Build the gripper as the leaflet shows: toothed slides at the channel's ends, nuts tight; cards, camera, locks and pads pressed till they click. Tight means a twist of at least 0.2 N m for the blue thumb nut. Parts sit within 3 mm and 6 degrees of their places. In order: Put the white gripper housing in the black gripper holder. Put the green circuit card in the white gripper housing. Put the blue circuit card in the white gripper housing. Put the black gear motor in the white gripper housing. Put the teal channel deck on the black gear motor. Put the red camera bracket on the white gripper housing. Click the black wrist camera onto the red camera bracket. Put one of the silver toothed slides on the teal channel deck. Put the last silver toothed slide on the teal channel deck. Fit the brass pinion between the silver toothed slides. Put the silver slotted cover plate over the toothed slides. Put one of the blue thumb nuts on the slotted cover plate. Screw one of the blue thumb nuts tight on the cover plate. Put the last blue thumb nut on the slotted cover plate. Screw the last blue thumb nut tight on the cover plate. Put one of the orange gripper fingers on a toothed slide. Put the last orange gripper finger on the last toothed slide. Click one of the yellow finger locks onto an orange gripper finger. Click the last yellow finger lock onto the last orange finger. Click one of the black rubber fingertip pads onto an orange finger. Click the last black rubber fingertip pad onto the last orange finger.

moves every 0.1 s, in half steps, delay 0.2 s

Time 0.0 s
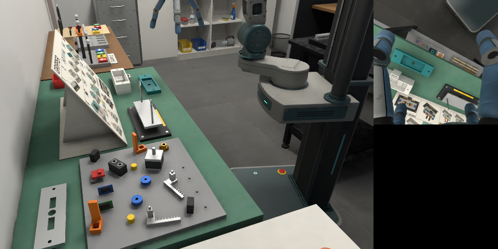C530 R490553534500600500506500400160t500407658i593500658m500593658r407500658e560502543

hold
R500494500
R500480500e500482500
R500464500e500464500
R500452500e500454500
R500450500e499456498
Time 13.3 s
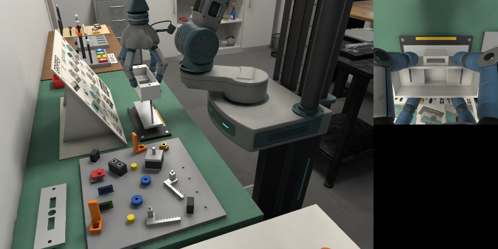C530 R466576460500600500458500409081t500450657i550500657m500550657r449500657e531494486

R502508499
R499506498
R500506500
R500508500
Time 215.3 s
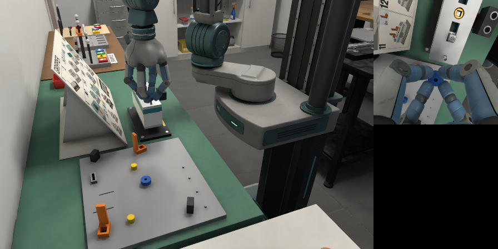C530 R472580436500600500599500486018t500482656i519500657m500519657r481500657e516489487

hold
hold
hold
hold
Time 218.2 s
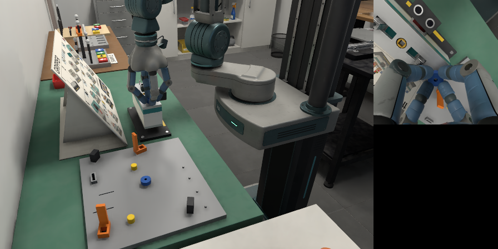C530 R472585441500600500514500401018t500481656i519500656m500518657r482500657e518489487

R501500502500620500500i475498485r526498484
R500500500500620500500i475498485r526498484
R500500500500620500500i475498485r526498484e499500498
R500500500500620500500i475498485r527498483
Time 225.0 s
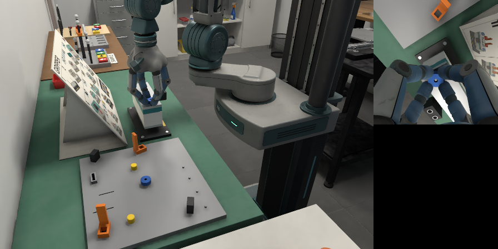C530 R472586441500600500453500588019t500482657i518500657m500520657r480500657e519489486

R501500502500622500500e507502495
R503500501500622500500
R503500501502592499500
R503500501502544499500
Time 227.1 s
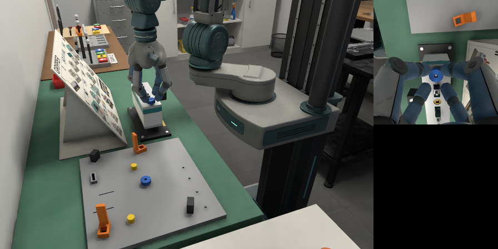C530 R472583441500600500403500526031t500475657i525500657m500525657r476500657e520489488

R500500500500378500500
R500500500500378500500
R500500500502378499500
R500500500502376499500
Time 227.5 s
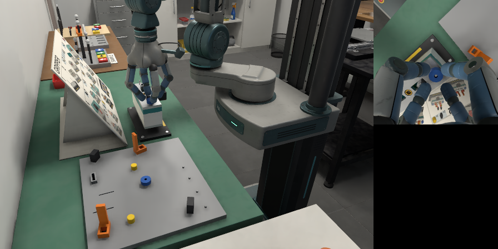C530 R472583441500600500419500441031t500475657i525500657m500525657r476500657e519489488

R500500500500376500500
R500500500500378500500
R500498500500378500500
R500500500500378500500
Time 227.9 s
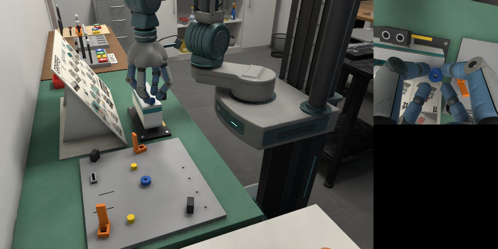C530 R472583441500600500496500400031t500475657i525500657m500525657r476500657e519489489

R500506500500378500500
R500512500500376500500t500504500i496500500m500496500r504500500
R500514500500376500500
R500514500500394500500t500505500m500496500
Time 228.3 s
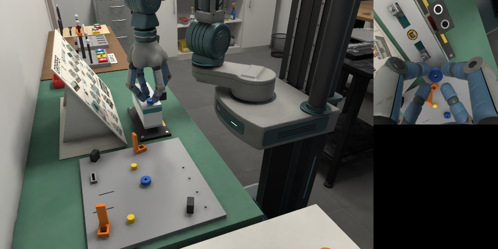C530 R472583441500600500567500426031t500475657i525500657m500525657r476500657e518489489

R501510502500476500500t500505500i496500500m500496500r504500500
R500504500500566500500t500499500m500496500r499500500
R500500500501614502500i496500500m500501500r499500500
R500500500501624502500t500508497i492500496m500491496r510500496
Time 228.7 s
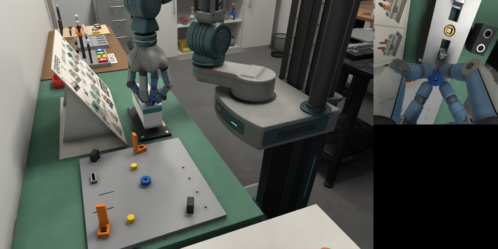C530 R472586441500600500596500471022t500480658i521500657m500521657r479500657e517489488

R500500500500624500500t500515493i482500490m500480489r521500490e496500501
R499500498500622500500t500520490i474500484m500472484r529500484
R500500500500622500500t500518490i474500484m500473484r527500484
R500498500500624500500
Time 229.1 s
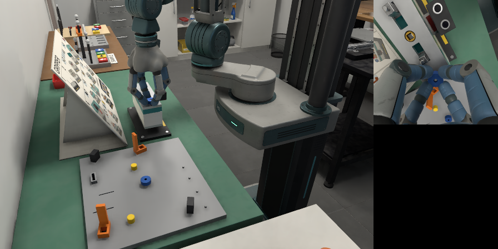C530 R472586441500600500538500408019t500481657i518500657m500519657r480500657e517489488

R500498500500624500500
R500498500500622500500
R500498500500622500500
R500498500500624500500
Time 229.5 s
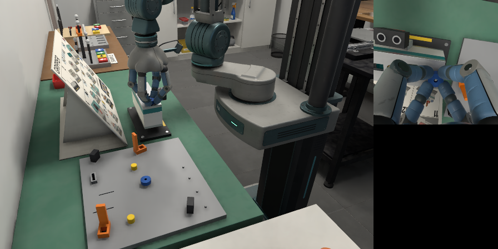C530 R472586441500600501452501412018t500482656i518500656m500519657r481500657e518489487

R500498500500624500500
R500498500500622500500e501500502
R501498502501622502500
R501498502499622503500
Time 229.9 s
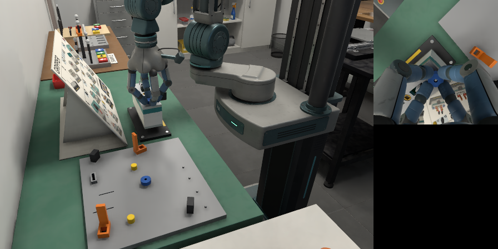C530 R472586441500600501402500482018t500482656i518500656m500519657r481500657e518489487

R501498502500624500500
R501498502500624500500
R501498502500622500500
R501498502501622502500
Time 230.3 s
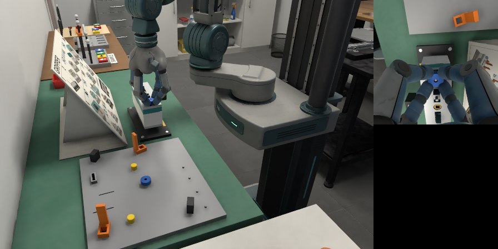C530 R472586441500600501424500566018t500482656i518500656m500519657r481500657e519489486

R501498502500622500500e504500499
R501498502500624500500
R501498502501624502500i475501485m501474484r526501484
R503498501501616502500
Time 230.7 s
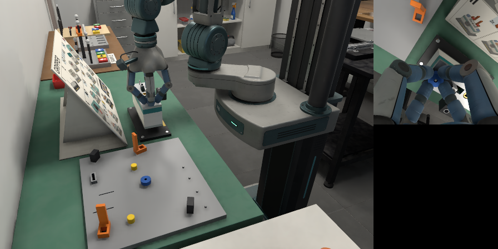C530 R472586441500600500503500600018t500482656i518500656m500519657r481500657e520489485

R503498501500572500500
R503498501500528500500
hold
hold
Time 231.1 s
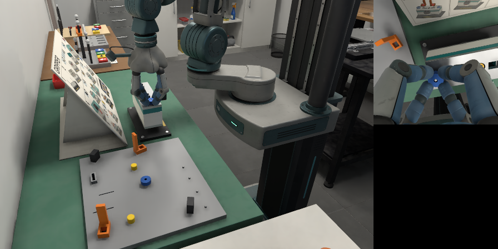C530 R472586441500600500564500577018t500482656i518500656m500519657r481500657e522490483

R503492501t500513494i481501490m501480489r520501489
R503486501500490500500t500504498i493500497m500493497r507500497
R502482499500448500500t500499500i501500500m500501500r499500500
R502478499500404500500t500497500i503500500m500503500r497500500
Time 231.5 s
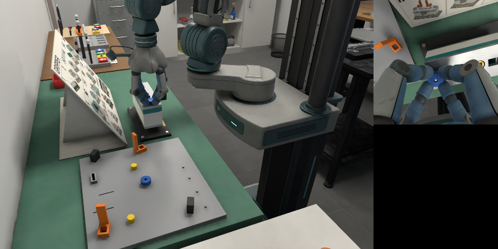C530 R472586441500600500564500577018t500481657i519500657m500519657r481500657e522490484

R500484500500380500500t500497500m500504500r496500500
R498496501499376498500t500496500i504500500m500504500
R500500500499376498500t500497500i504500500m500503500r497500500
R502500499500378500500
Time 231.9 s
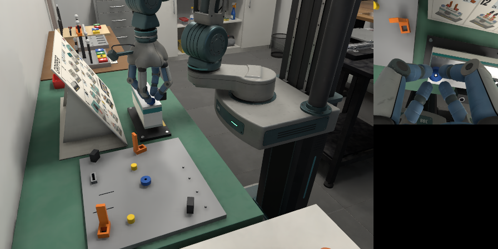C530 R472583441500600500502500600025t500478657i521500657m500522657r478500657e522490486

R500500500500378500500i502500501
R498500501500378500500t500499501m500501501r499500501
R498500501500378500500
R500500500500378500500
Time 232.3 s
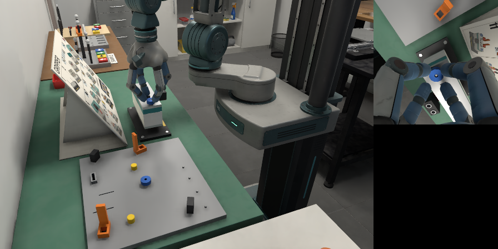C530 R472583441500600500423500564029t500476657i525500657m500524657r476500657e520489487

R500500500500376500500
R500500500500376500500
R500500500502378499500
R502500499502378499500
